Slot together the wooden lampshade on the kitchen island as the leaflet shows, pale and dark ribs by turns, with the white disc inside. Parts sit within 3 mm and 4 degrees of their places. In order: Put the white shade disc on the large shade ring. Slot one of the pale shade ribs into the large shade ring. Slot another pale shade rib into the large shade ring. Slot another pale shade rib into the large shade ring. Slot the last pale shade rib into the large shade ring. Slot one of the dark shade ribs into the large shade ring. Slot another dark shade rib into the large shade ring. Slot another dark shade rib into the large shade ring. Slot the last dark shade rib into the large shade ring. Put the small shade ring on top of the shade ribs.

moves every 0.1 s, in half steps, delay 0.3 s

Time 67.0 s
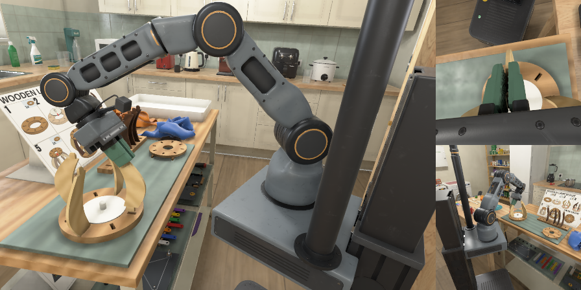C523 R451571381560580492486500401006e499498391

R500512500
R500512500
R500510500
R500510500
R500512500
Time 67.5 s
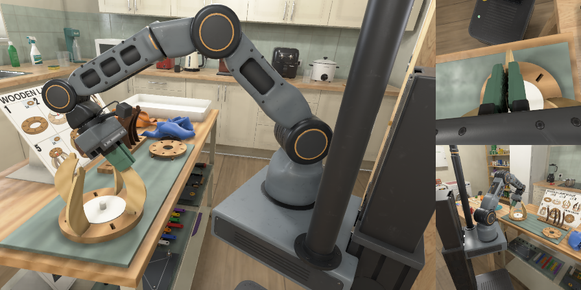C523 R451574381560580492486500401006e498499391

R500512500
R500500500
hold
hold
hold
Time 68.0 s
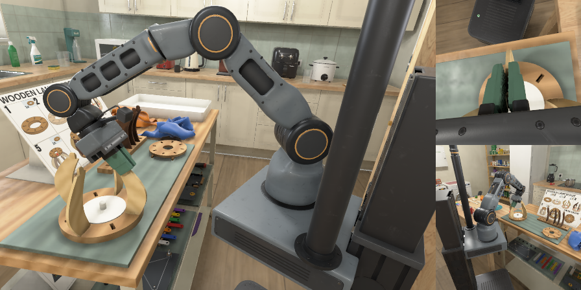C523 R451576381560580492486500401006e497500391

hold
hold
R500500500500500500520
hold
hold
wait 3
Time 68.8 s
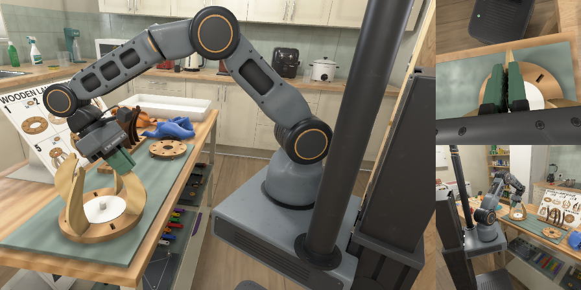C523 R451576381560580492486500401009e497500391

hold
hold
R499470501499498501500
R498440504499500501500
R497432508500512500500
R494444514500524497500
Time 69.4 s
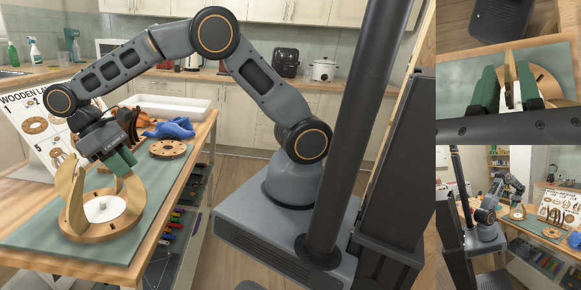C523 R451575381560580492486500401026e497500391

R488460519499532499500
R487478522500536500500
R487486525500538500500
R486490526499538499500
R486492526499538499500
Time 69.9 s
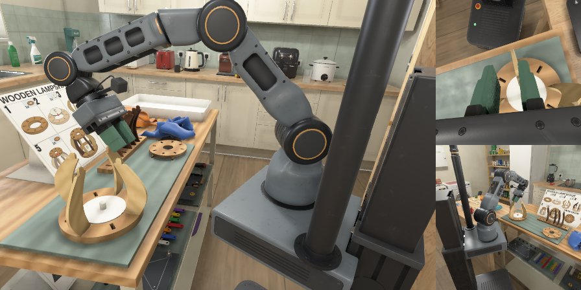C523 R449561385557580480468499405026e501496394

R484494525501538499500
R483494526501538499500
R483494526500538500500
R483496529500538500500
R483496529500538500500
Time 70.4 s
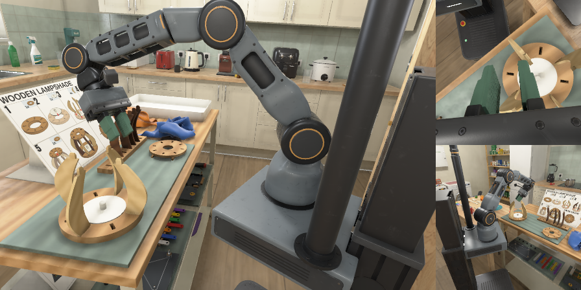C523 R445559391549579463440500420026e502496401

R481498527500536500500
R481498527500536500500
R480498529500538500500
R480496531500538500500
R480498531499538501500
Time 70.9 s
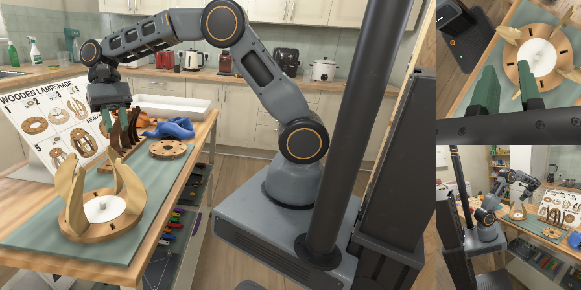C523 R440557399532579447414500449026e503495407

R480498531499538501500
R480498531500538500500
R478498533500538500500
R478500533500538500500
R478500533500538500500
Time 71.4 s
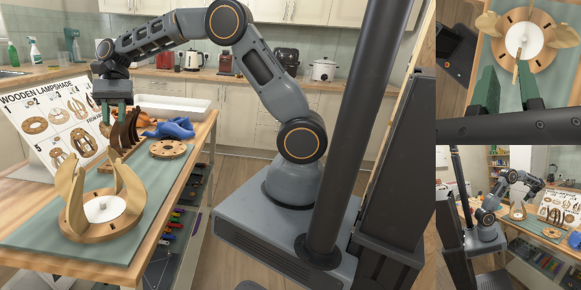C523 R434557407511578439402500482026e505494411

R478500533500538500500
R480500534500538500500
R480500534500538500500
R480500534500538500500
R481500536500538500500
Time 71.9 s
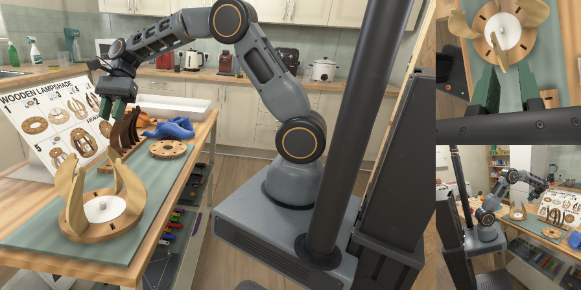C523 R429557416489578438402501518026e508493415

R481502536500538500500
R481502536501538501500
R482502537501538501500
R482502537500538500500
R482502537500538500500
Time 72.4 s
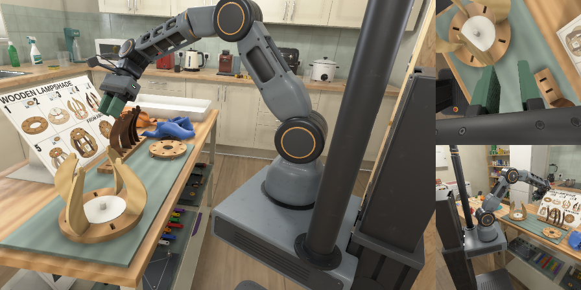C523 R423557426468578446414501551026e511492417

R485504537501538501500
R488504538501538501500
R486504539500538500500
R485504537500538500500
R488504538500538500500
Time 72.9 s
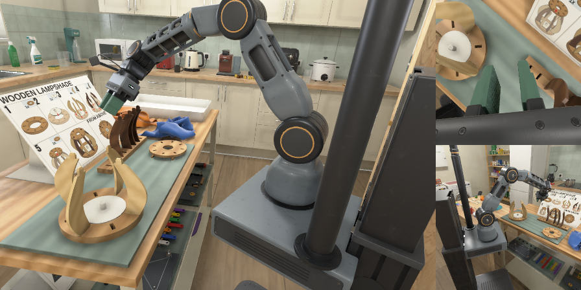C523 R419558436451578460437500578026e513491418

R491504538501538501500
R491506538501538501500
R491508538501538501500
R491508538500538500500
R492510539500538500500
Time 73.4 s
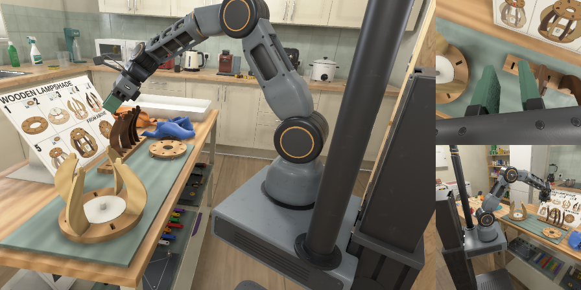C523 R416559445441577477465501594026e514490418

R494514538501538501500
R495522537501536501500
R497540527500528500500
R498556515501516499500
R500560506501508499500
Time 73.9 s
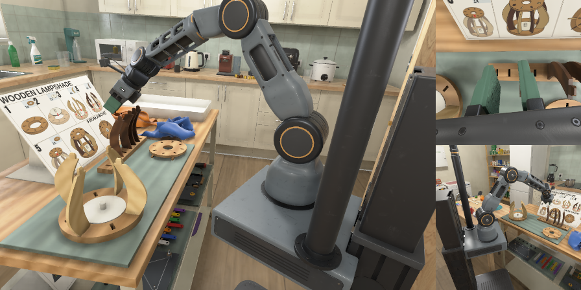C523 R413562456436577502503500600026e514490418

R501550501
R501528501
hold
R500500500
hold
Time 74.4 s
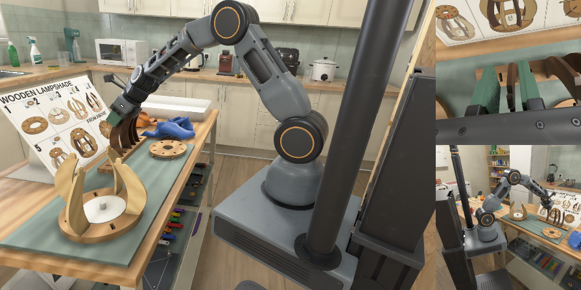C523 R413575459437577509514500599026e509494420

R500500500500500500474
hold
hold
hold
hold
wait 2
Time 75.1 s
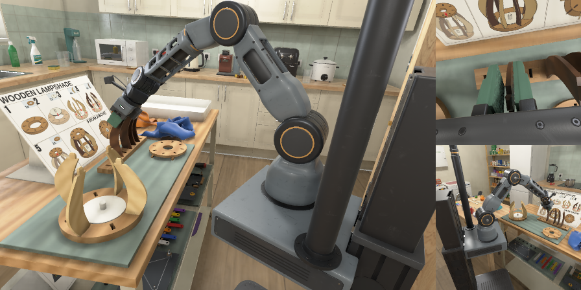C523 R413575459437577509514500599011e509495420

hold
R500472500
R500444497500500503500
R504438480501498510500
R507452459502498517500
R508470442503506519500
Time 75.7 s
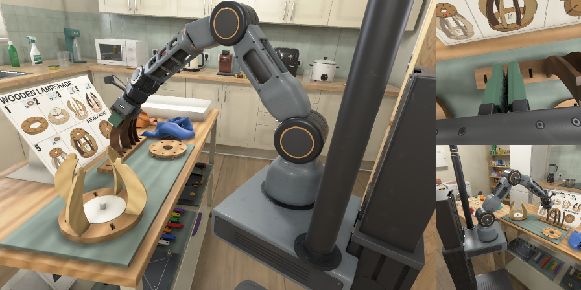C523 R413573459437577509514500599006e509494420

R510488433503516519500
R510500427503524513500
R511504428502528509500
R508504428501530507500
R507506430501530504500
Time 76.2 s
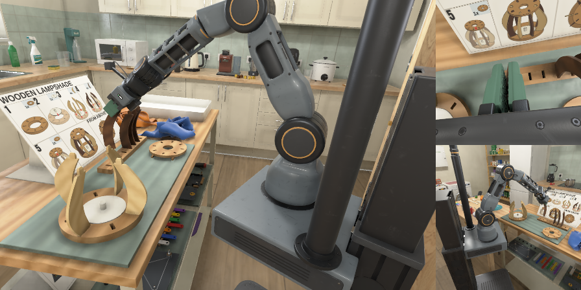C523 R415562448427567513519500598006e518486412

R507506430500532497500
R505506431499532496500
R504504429496534493500
R503504431495534491500
R502502434492534488500
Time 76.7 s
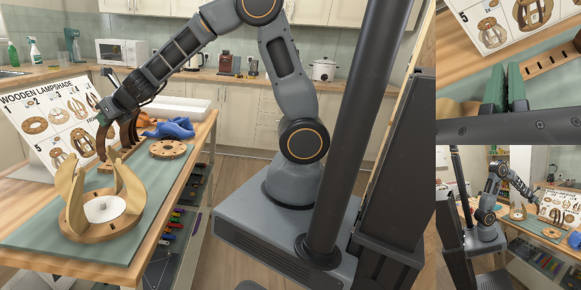C523 R417564429431563535545500589006e520483401

R502502436489532488500
R501502438487528488500
R502506442487526488500
R501518459492518494500
R499528474497510497500
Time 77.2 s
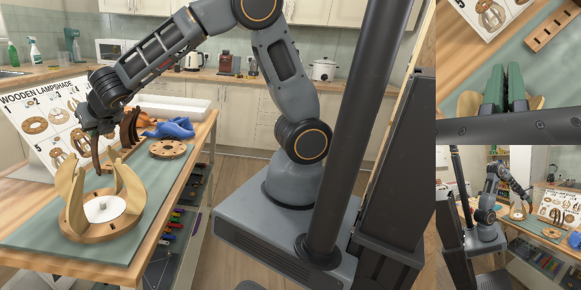C523 R418564412448570549568500573006e515486392

R499520490500504500500
R499506499
hold
hold
R500502500
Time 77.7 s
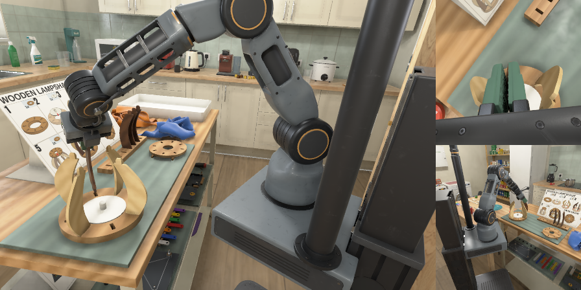C523 R418569400461577551580500561006e510489388

R501504501500502500500
R503508500
R501512501500502500500
R501512501
R500510500
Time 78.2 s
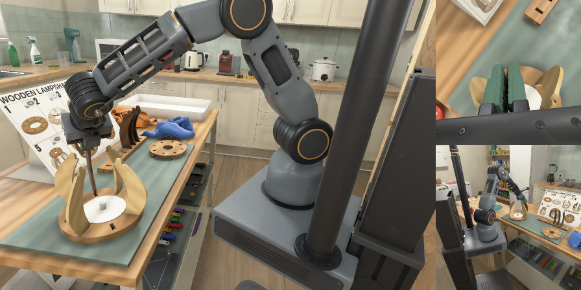C523 R418570401461577551580500560006e510489388

R500510500
R500510500
R500512500
R499512501
R500512500
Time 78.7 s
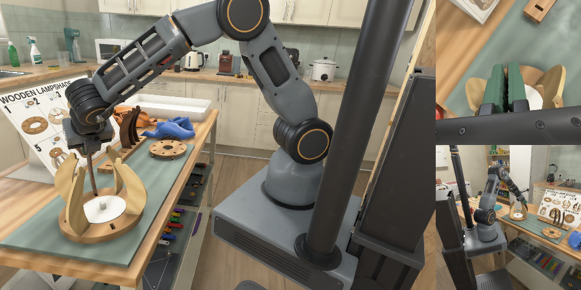C523 R418573401462577551580500559006e509490388

R500510500
R500512500
R499510501
R500500500
hold
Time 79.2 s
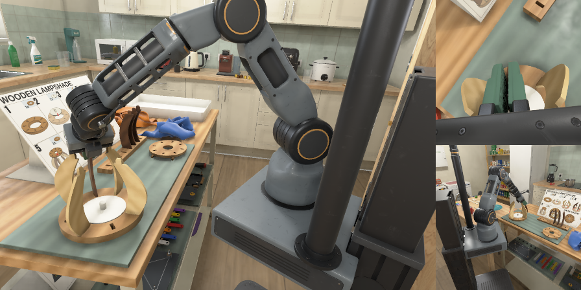C523 R418575401462577551580500559006e507491387

hold
hold
hold
hold
R499500501500500500520
hold
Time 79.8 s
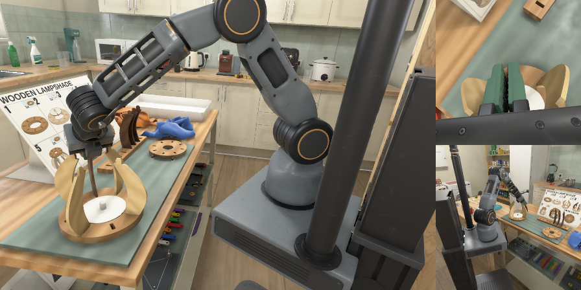C523 R418576401462577552580500559006e507491387

hold
hold
hold
hold
hold
hold
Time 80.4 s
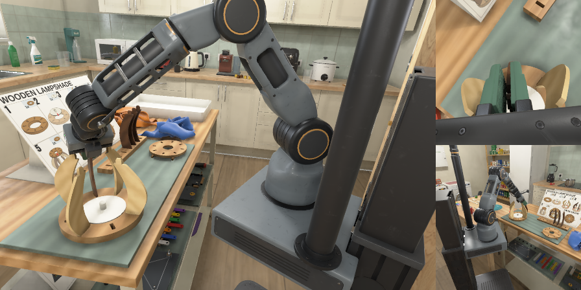C523 R418576401462577551580500560014e507492387

hold
hold
hold
R501470501
R501442507
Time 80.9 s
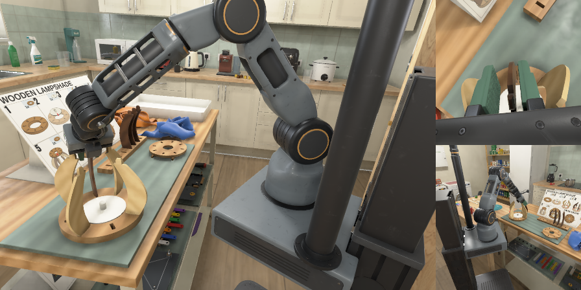C523 R418576401462577552580500559026e507492387

R502442533500492500500
R501466564501482501500
R498492588507474507500
R499508598511468512500
R500510599512466513500
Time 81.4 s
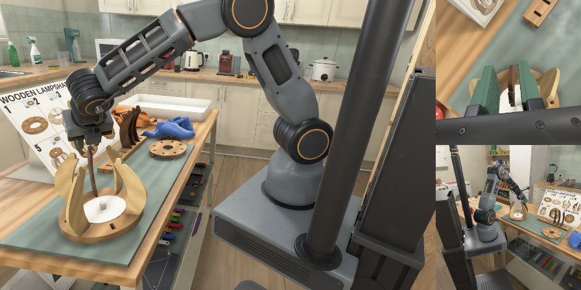C523 R419567403461577551579500561026e511488389

R498500600511464512500
R500490599506464510500
R500482599505464509500
R500478599504464507500
R497478599501464504500
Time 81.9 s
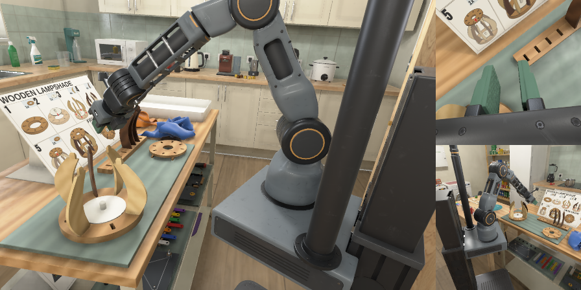C523 R418567426442569544561500579026e517485400

R493482600500466500500
R493488603498468494500
R493500603497474487500
R492512596497480484500
R495536569498490486500
